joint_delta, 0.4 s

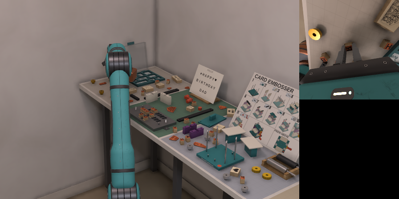R joints -40 24 83 0 73 118, 694 528 824, 0 0 -100, 98 20 0, 19. Camera -1311 -1061 1904, 75 51 -41, 56 -83 0

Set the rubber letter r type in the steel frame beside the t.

R501492476500532503481
